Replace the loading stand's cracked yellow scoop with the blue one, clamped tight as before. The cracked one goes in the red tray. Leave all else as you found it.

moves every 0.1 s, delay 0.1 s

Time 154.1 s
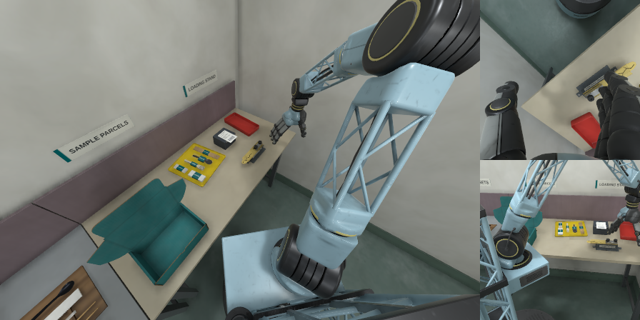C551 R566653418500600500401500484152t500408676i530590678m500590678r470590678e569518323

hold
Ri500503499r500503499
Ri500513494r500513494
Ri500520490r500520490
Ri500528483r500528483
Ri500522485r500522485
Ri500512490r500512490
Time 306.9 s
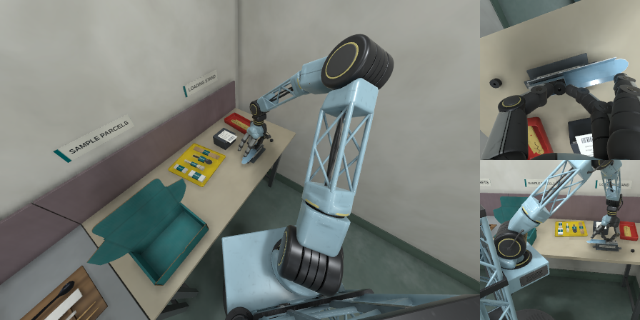C551 R523684429500600500413500450020t500477675i530604672m500520678r470606671e567539352

R500500499499552500500
R500499499499552500500i500495502r500496502
R500500499500552500500
R500500499500552500500i500497501m500486495r500499500
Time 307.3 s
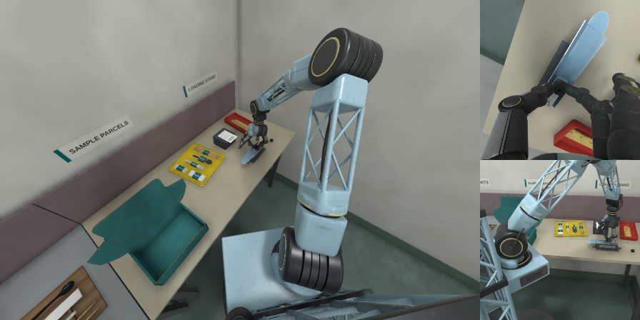C551 R523684430500600500402500522020t500477675i530602673m500520678r470599675e556536351

R500500499500552500500i500495502r500499500
R500500499499552500500
R499499498500552500500i500496502r500498501
R499500499500552500500
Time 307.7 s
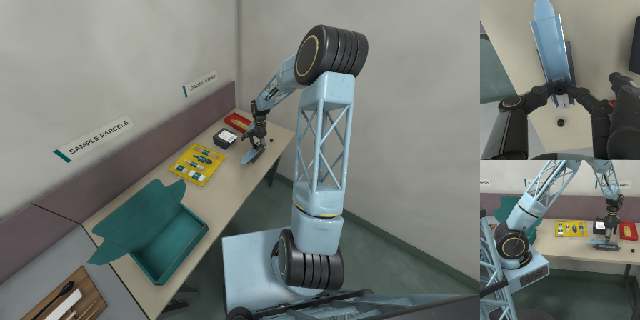C551 R523684430500600500444500583020t500477675i530596675m500520678r470596676e546533350

R499500499500552500500
R499500499500553501500e480499497
R499500499500553500500
R499500499499552500500
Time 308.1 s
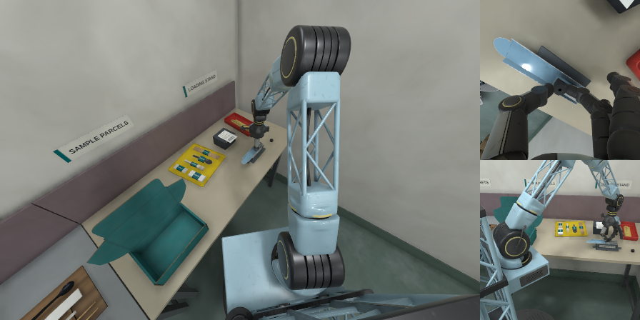C551 R523683429500600500516500599020t500477675i530595676m500520678r470595676e537532348

R498500499499552500500
R499500499500552500500
R499500499500552500500
R499500499500552500500
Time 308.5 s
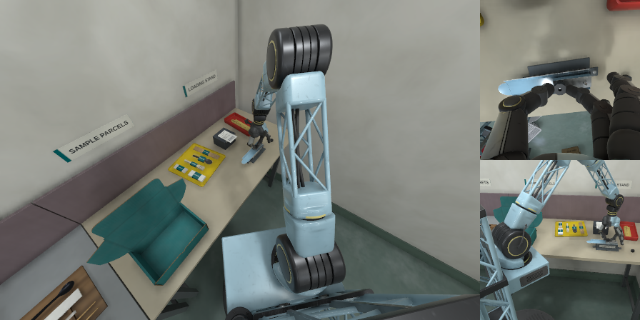C551 R523683429500600500579500561020t500477675i530595676m500520678r470595676e527532347

R499500500500552501500
R499500500499552501500
R499500500499552500500
R499501500499552500500
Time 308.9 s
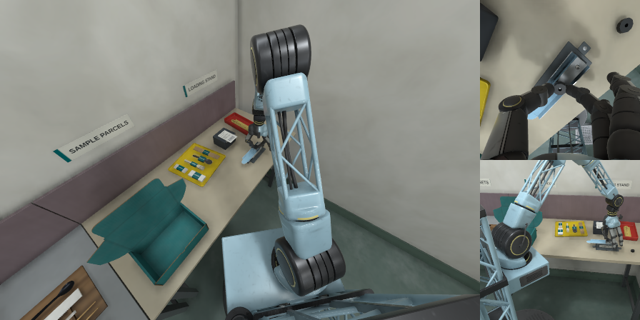C551 R523683429500600500600500491019t500477675i530595676m500520678r470595676e517533346

R499501499500553500500
R499501500500553500500
R499500500500552500500
R499501500499552500500
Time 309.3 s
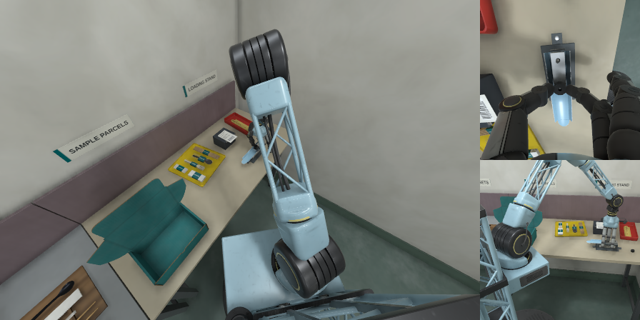C551 R523683429500600500566500425019t500477675i530595676m500520678r470595676e506536345

R500501500499551500500
R500501500499550500500e478509498
R500501499500536500500
R500500499500516500500
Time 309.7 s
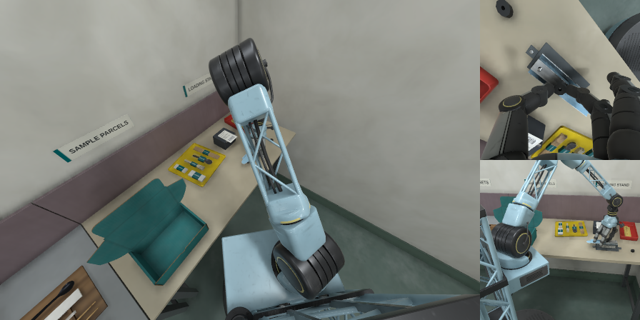C551 R523683429500600500498500400019t500477675i530595676m500520678r470595676e496540344

hold
hold
R500500500500496500500t500508497m500487495
R500499500500492500500t500504499m500494498
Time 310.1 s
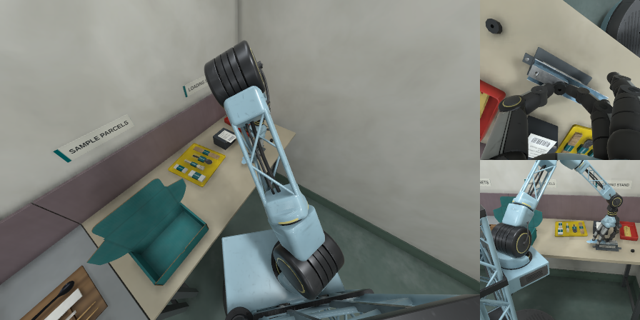C551 R523683429500600500484500401019t500477675i530595676m500520678r470595676e495541343

R500498500500483500500t500499500m500501500
R500497500500473500500
R500497500501461500500t500499500m500501500
R500498499501453500500t500499500m500501500
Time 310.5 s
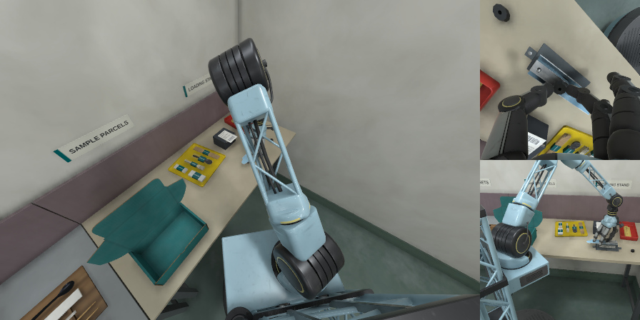C551 R523683429500600500507500400022t500476676i530595676m500521678r470595676e498539344

R501499499500449500500t500498500m500502500
R500499500500448500500t500495500m500504500
R500500501501448500500
R500500500501448500500t500497500i500514493m500503500r500513493
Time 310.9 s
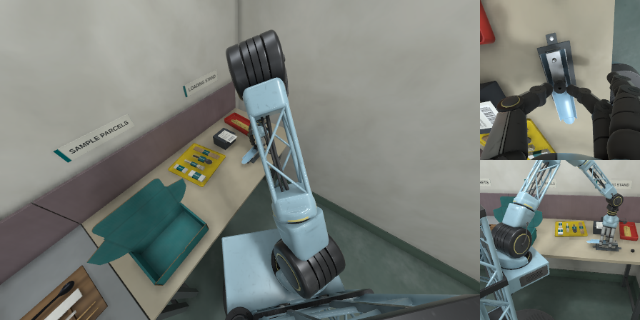C551 R523683429500600500570500429026t500474676i530595676m500523678r470595676e507536344

R501499500500448500500t500499500i500517491m500502500r500517491
R500500500500448500500i500517490r500518489
R500500500500448500500i500514490r500514490
R500500499501448500500i500513490r500510492
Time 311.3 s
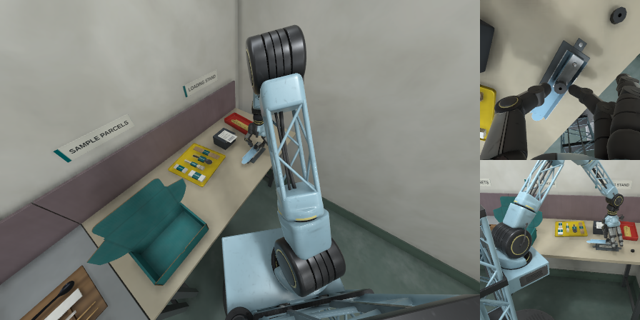C551 R523683429500600500600500496032t500471676i530610669m500526678r470611668e517533345

R500499500501448500500i500511491r500510492
R501499500500448500500r500507494
R500500500500448500500
R500500500500448500500
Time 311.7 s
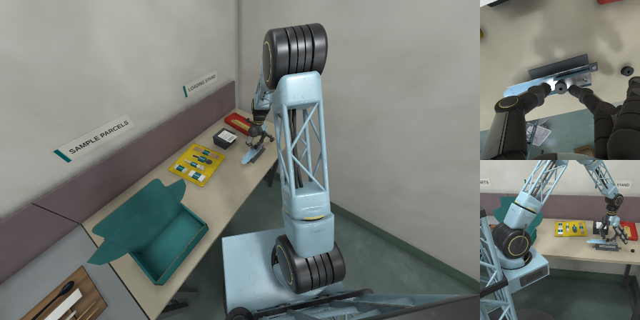C551 R523682429500600500576500566032t500471676i530623658m500527678r470623659e527532346

R500500500500448500500e527500503
R501500500500448500500
R501500500500448500500
R500500500500448500500
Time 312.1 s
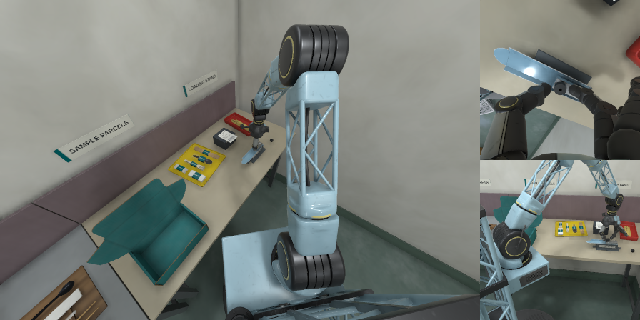C551 R523683429500600500510500599032t500471676i530624657m500527678r470624657e537532348

R500500500500448500500
R501500500500449500500
R500500500500449500500
R500500500500448500500
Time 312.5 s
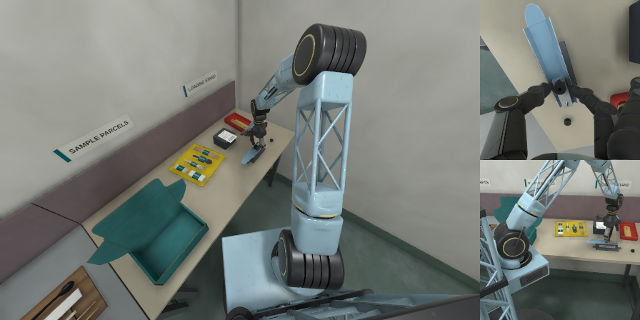C551 R523683429500600500440500580032t500471676i530624657m500527678r470624657e547533349

R500500500500448500500
R501499499500448500500
R500500499500448500500
R500500500500448500500
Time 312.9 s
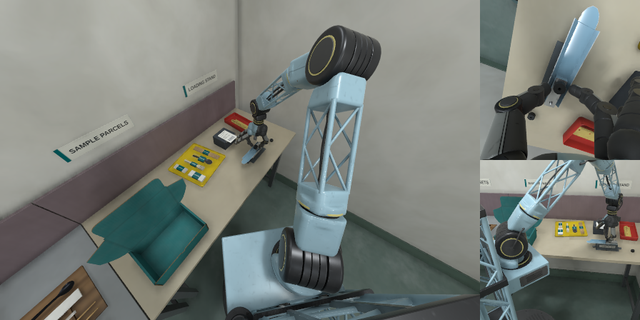C551 R523682429500600500401500517032t500471676i530624657m500527678r470624657e556535350

R500500500500448500500e528511504
R500500500500449500500
R500500500500450500500
R500500501500450500500
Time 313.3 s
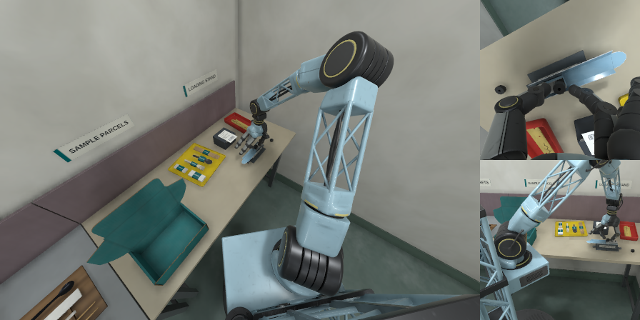C551 R523682429500600500416500445032t500471676i530624657m500527678r470624657e567539352

R500501500500450500500
R500501500500451500500
R500501499500451500500
R500502500500451500500
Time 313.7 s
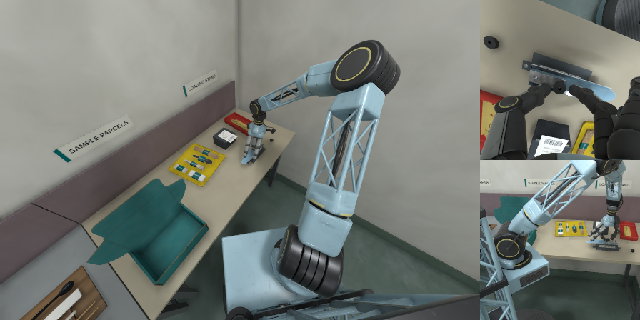C551 R523682429500600500473500404032t500471676i530624657m500527678r470624657e577544354

R500502500500451500500
R500502500500453500500
R500501500500468500500e517513503
hold
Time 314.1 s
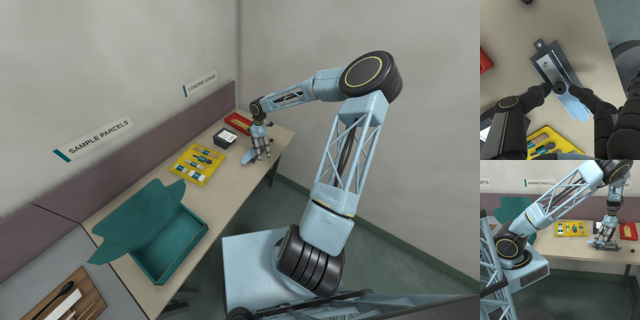C551 R523683429500600500541500409032t500471676i530624657m500527678r470624657e585550356

R499500500500498500500
hold
Rt500501500m500499500
Rt500505500m500496500
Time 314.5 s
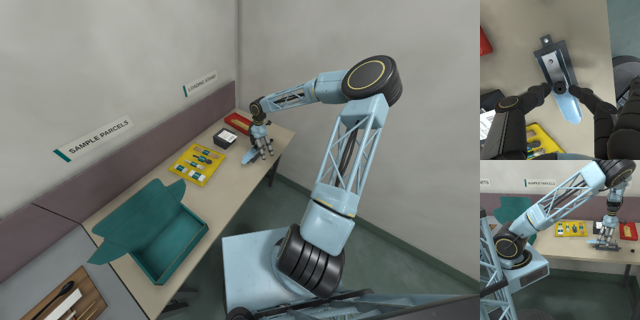C551 R523683429501600500552500415032t500471676i530624657m500527678r470624657e588552356

Rm500495500
R500500500500501501500t500505500m500495500
R501500500500502501500t500505500m500495500
R501500500500503500500t500505500m500499500
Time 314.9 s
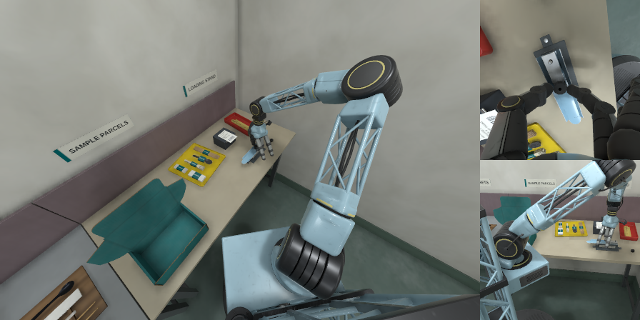C551 R523683429500600500552500414024t500475676i530624657m500523678r470624657e588552356

R500500500500506499500t500503499i500499501m500495498r500499501
R500500500500513500500t500506497i500494505m500490496r500494505
R500500499500522500500t500509496i500493506m500485494r500493506
R501500499500533500500i500492506r500492506
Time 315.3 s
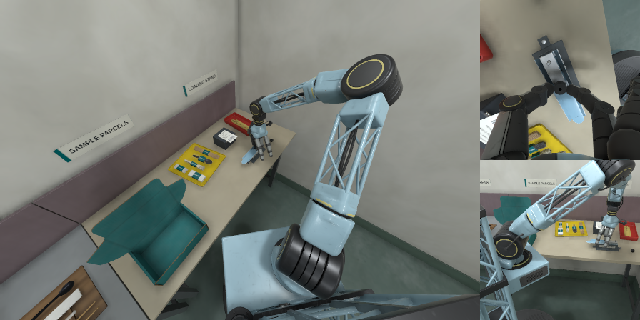C551 R523683430500600500543500410022t500477676i530623658m500522678r470623658e586551356

R500500500500542500500t500510497i500492506r500492506
R500500500500547500500i500492506r500492506
R501500500500549500500i500492505m500487496r500492505
R500499499500550500500i500492505r500492505
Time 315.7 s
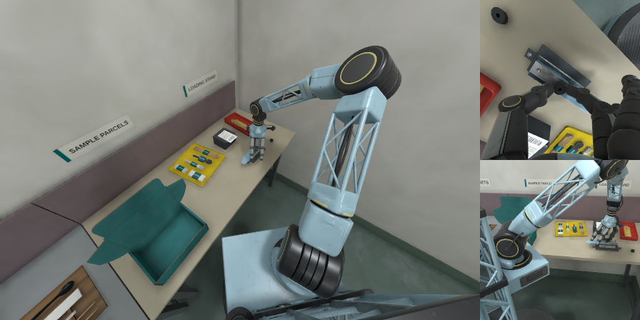C551 R523684430500600500488500401020t500477676i530613666m500520677r470613666e579546355

R500499499499550500500i500492505r500492505e479488497
R500500499499550500500i500492505r500492505
R501500499500550500500i500492505r500492505
R500500499500550500500i500493503r500493504
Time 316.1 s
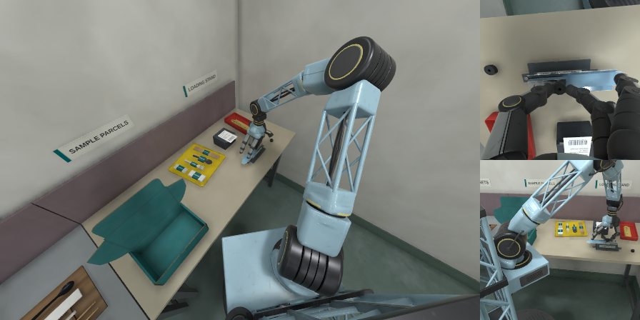C551 R523684430500600500426500433020t500476676i530604672m500520678r470604672e570541353

R500500499500551500500
R500500499499552500500
R500500498499552500500i500498501
R499500499500552500500
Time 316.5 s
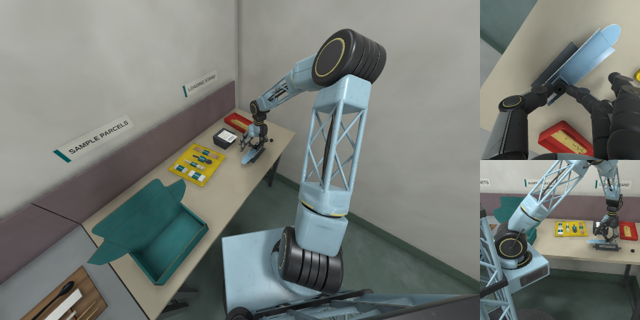C551 R523684430500600500400500500020t500477676i530597675m500521678r470597676e559536351

R499500498500552500500
R499500498500552500500
R499500499499552501500
R499500499499552500500
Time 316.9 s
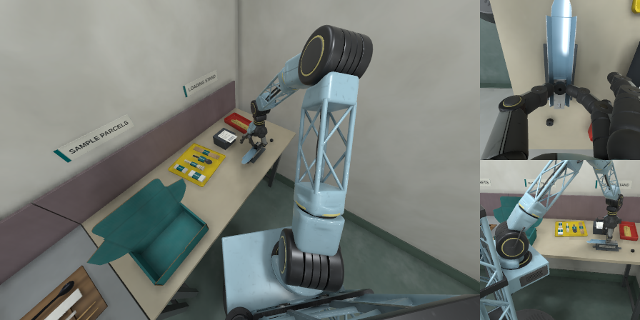C551 R523684430500600500427500568020t500477676i530595676m500521678r470597676e549534350

R499500499500552500500e478498497
R498500499500552500500
R498500499500553500500
R498501499499553500500
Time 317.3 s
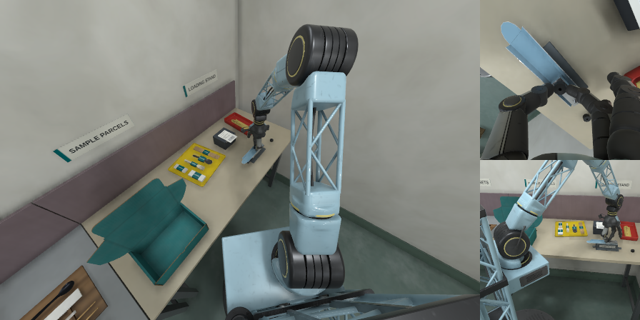C551 R523683430500600500493500600020t500477676i530595676m500521678r470597676e540532349

R498500499500552500500
R498500500500552501500
R498500500500552500500
R498501500499552500500
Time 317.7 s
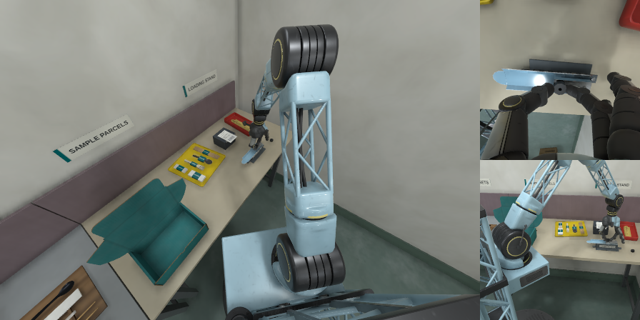C551 R523683429500600500563500578020t500477676i530595676m500521678r470597676e530532347

R498501500499552500500
R499501500500552500500
R499501500500552500500
R499501500500552500500
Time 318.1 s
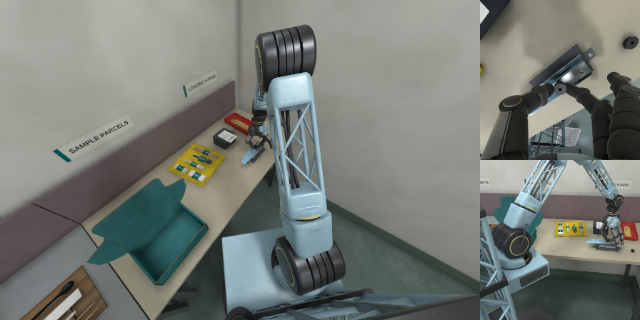C551 R523683429500600500599500514020t500477676i530595676m500521678r470597676e519533346

R499501500500552500500
R499501500500552500500
R500501500499552500500
R500501500499552500500
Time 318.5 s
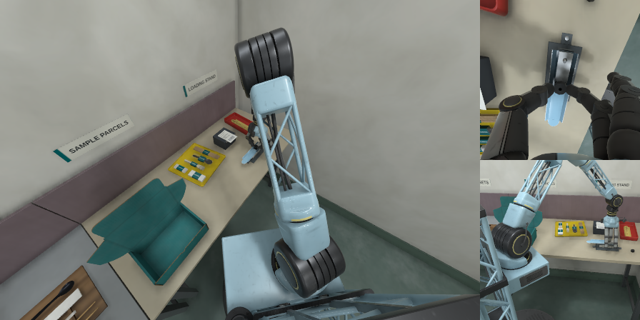C551 R523683429500600500582500442020t500477676i530595676m500521678r470597676e509535345

R500501500500552500500
R500501500500552500500
R500501499500551500500e479509499
R500501499500539500500
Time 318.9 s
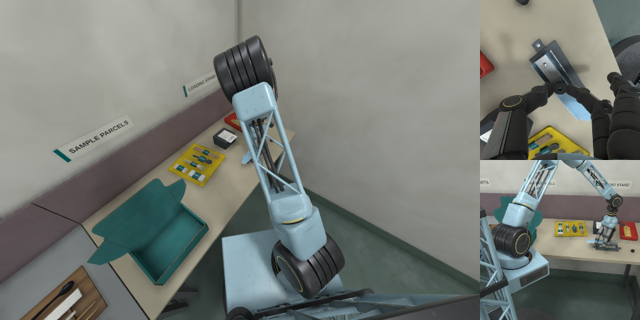C551 R523683429500600500520500402020t500477676i530595676m500521678r470597676e498539344

R500501499500520500500
hold
hold
R500500499500496500500t500507498m500490497
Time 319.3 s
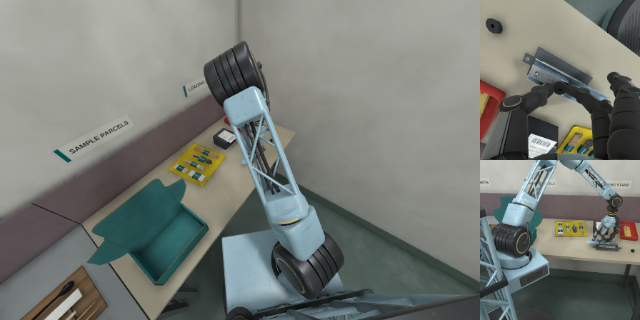C551 R523684429500600500484500401020t500477676i530595676m500521678r470597676e494541344

R500499499500491500500t500502499m500496499
R500498499500482500500t500499500m500501500
R500498499500473500500
R501497500500461500500m500501500
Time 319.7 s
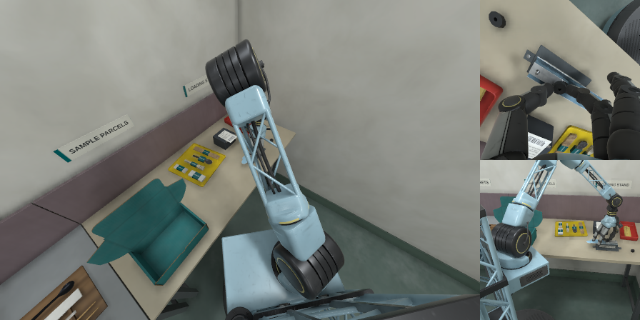C551 R523683429500600500497500400022t500475676i530595676m500521678r470597676e496540343

R501497500500452500500t500499500m500501500
R500498500500448500500t500497500m500503500
R500499500501448500500t500496500m500505500
R500500500501448500500i500505497m500504500r500505497
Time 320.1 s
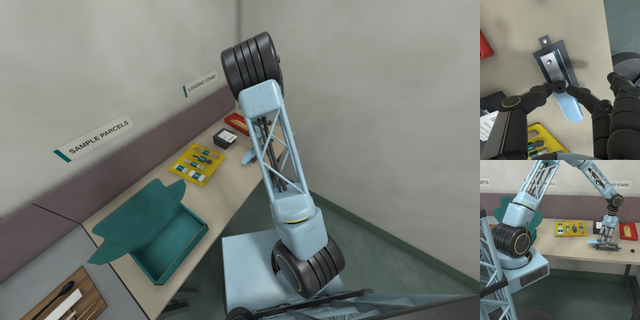C551 R523683429500600500557500418025t500474676i530595676m500523678r470597676e505536344

R500500500500448500500i500516491r500515491
R500499500500448500500i500517491r500520487
R500500500500448500500i500516490
R501500500500448500500i500514490r500514490
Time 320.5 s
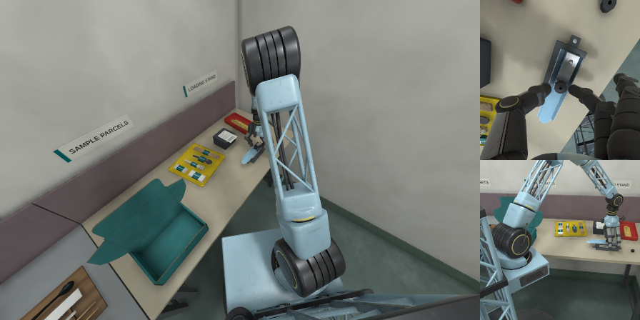C551 R523683429500600500598500478032t500471676i530608669m500526678r470609669e515534345

R500499500500448500500i500512491r500509493
R500499500500449500500i500509493r500506495
R500499500500449500500
R501500500500448500500r500504497
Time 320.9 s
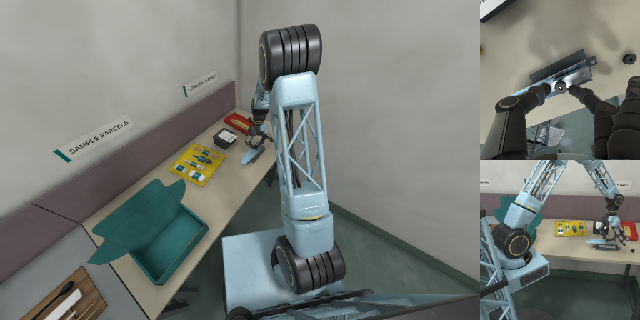C551 R523682429501600500586500551032t500471676i530623658m500527678r470622660e524532346

R501500500500448500500
R500500499500448501500r500503498
R500500500500448501500
R500500500500448500500
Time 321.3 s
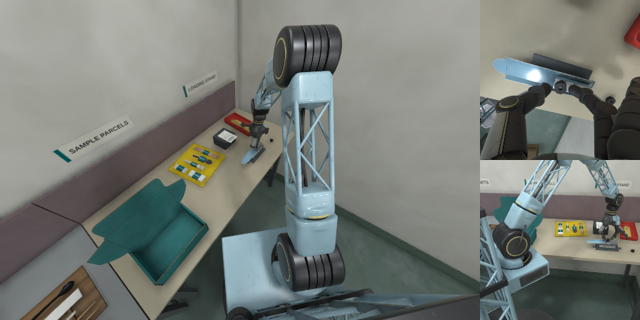C551 R523682429500600500528500596032t500471676i530625657m500527678r470625657e534532347

R500500500500448500500
R500500500500448500500e527503503
R501500500500449500500
R501500500500449500500
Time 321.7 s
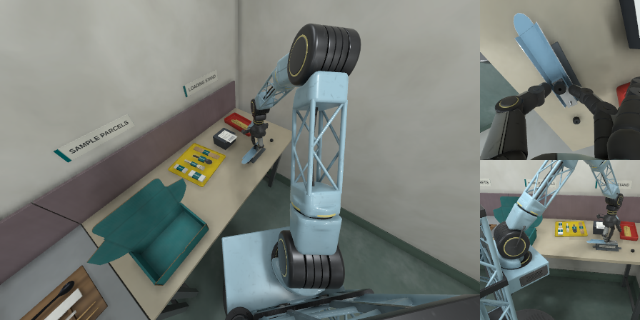C551 R523682429500600500455500589032t500471676i530624657m500527678r470624658e544532349

R500500500500448500500
R500500500500448500500
R500500500500448500500
R500500500500448500500
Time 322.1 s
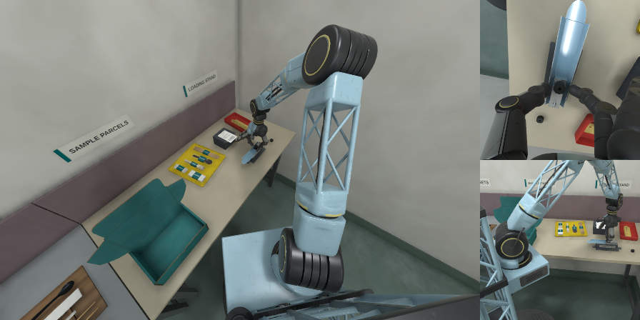C551 R523682429501600500406501535032t500471676i530624657m500527678r470624658e554534350

R500500500500448500500
R500500500500448500500
R500500500500449500500
R500500500500450500500e528512504
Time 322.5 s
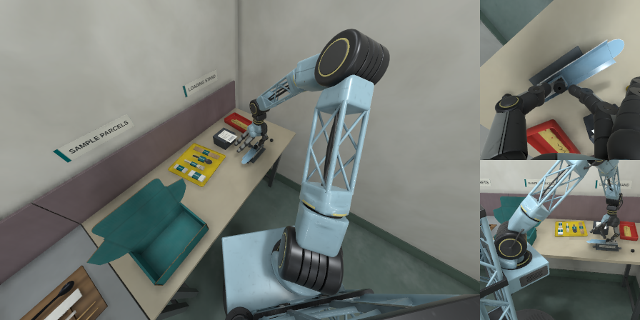C551 R523682430501600500408501461032t500471676i530624657m500527678r470624658e563537352

R500500500500451501500
R500501499500451500500
R500501500500450500500
R500502499500450500500
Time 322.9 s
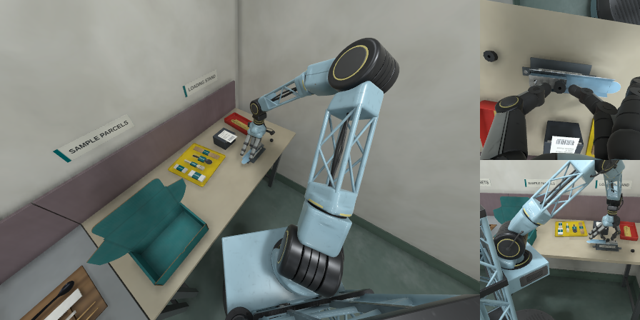C551 R523682429500600500456500410032t500471676i530624657m500527678r470624658e574542353

R501502500500451500500
R500502500500452500500
R499502500500453500500
R500502500500468500500
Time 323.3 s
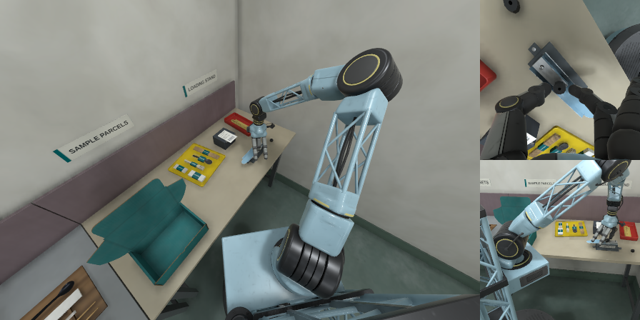C551 R523683429500600500525500403032t500471676i530624657m500527678r470624658e583549355

R500501500500486500500
hold
hold
Rt500502500m500499500
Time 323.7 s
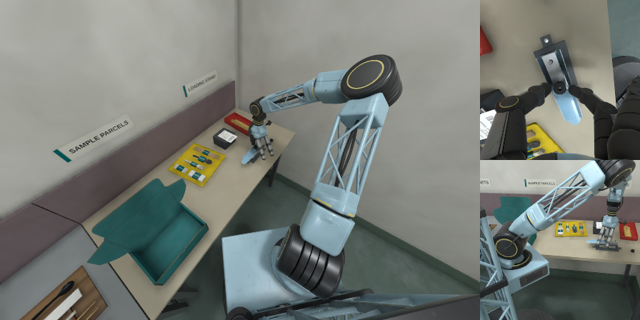C551 R523683429500600500553500415032t500471676i530624657m500527678r470624658e587552356

R500500500500501500500t500505500m500495500
R500500500500502500500t500506500
R500500500500502500500t500506500m500495500
R500500499500504500500t500506500m500495500
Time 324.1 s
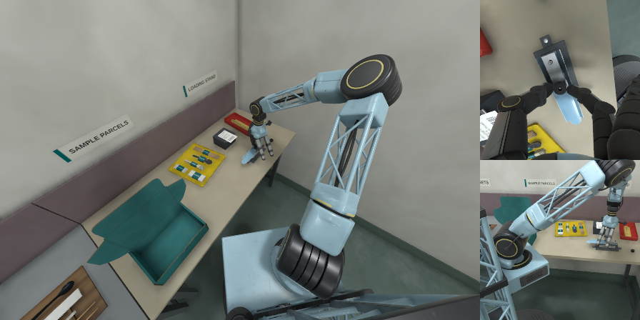C551 R523684430500600500551500414024t500475676i530624657m500523678r470624658e587552356

R500500499500507500500t500505498m500494498
R501500499500515500500t500514494i500497503m500479491r500497502
R501500500500524500500t500523489i500493506m500466483r500494505
R500499500500535500500t500526488i500491507m500463481r500491507e488490497
